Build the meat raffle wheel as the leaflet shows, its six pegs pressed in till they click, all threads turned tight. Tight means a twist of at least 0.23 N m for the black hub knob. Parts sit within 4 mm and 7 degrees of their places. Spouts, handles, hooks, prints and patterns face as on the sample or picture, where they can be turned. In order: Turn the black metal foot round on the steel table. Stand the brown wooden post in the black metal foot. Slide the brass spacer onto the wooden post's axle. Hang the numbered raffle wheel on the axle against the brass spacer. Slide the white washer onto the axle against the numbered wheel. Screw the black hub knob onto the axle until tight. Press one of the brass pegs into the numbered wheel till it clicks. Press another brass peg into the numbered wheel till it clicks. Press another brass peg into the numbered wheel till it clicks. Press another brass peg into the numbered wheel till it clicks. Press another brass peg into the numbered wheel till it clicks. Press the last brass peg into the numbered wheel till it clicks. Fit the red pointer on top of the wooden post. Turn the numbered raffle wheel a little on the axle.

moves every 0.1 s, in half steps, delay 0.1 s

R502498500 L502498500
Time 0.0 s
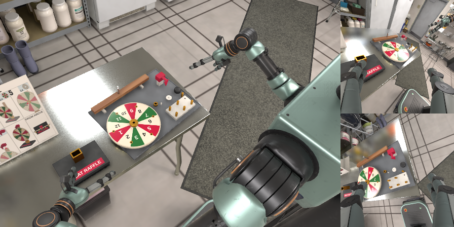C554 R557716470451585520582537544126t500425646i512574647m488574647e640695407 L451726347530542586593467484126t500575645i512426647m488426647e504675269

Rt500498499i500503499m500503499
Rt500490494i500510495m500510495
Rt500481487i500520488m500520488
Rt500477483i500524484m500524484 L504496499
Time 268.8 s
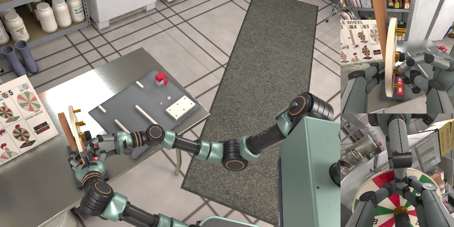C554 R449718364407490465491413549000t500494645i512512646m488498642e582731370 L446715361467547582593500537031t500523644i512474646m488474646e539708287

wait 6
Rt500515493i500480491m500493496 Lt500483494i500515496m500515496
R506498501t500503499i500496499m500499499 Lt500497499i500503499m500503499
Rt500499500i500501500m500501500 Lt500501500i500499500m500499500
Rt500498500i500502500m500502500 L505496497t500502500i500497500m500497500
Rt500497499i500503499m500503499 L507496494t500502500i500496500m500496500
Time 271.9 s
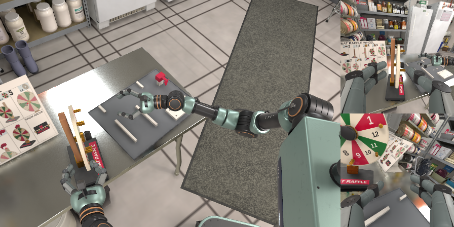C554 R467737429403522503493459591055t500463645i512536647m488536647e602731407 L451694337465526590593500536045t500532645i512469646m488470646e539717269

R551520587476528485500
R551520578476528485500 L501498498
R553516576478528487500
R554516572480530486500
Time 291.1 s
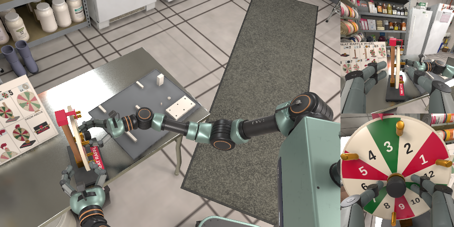C554 R439728384407501462463517591058t500462646i512537647m488537646e571722387 L451693336465525590593500536045t500532645i512469646m488470646e539717268

R501498498468502487500
R500498498473502488500t500500499
R501498498482500492500
R501496498488500495500m500500501
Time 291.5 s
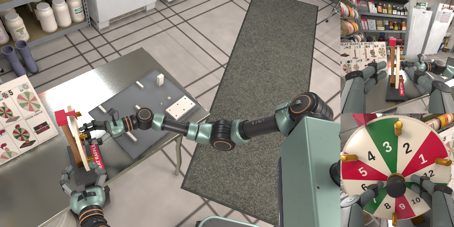C554 R439729384407501463466540585058t500462645i512537647m488537646e571723386 L451693336465525590593500536045t500532645i512469646m488470646e539717268

hold
hold
Rt500500501
hold
hold
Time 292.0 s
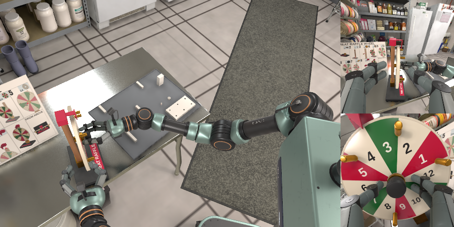C554 R439728384407501463467543584058t500462645i512537647m488537647e571723386 L451693336465525590593500536045t500532645i512469646m488470646e539717268

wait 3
R502498500m500500499
R504498501
R509498502
R520496506
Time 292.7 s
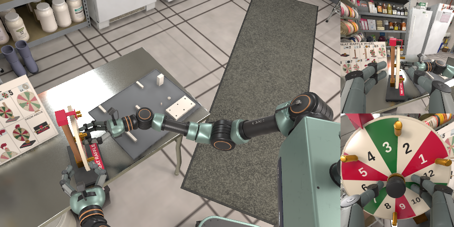C554 R439729384407501463467543584057t500462646i512537647m488537646e571723387 L451693336465525590593500536045t500532645i512469646m488470646e539717268

R534496513m500500501
R552496521
R564496526
R568496527
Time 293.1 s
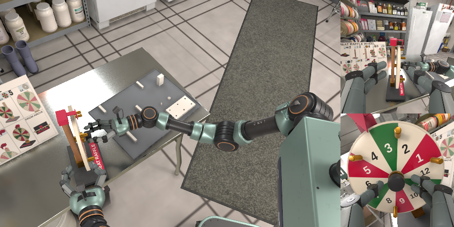C554 R445728387407501463467543584058t500462646i512537647m488537647e577727388 L451693336465525590593500536045t500532645i512469646m488470646e539717268

R568498525
R552498519
R533496511
R518496506
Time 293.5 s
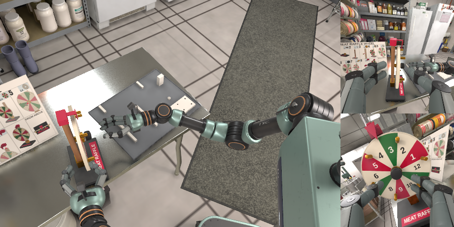C554 R457729391407501463467543584058t500462646i512537647m488537647e589732392 L451693336465525590593500536045t500532645i512469646m488470646e539717268

hold
hold
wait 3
R500496498
hold
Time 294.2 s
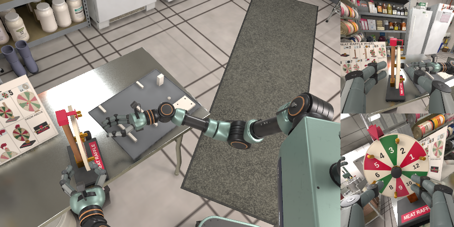C554 R460728393407501463467543584058t500462646i512537647m488537647e591733393 L451693336465525590593500536045t500532645i512469646m488470646e539717268

hold
hold
hold
hold
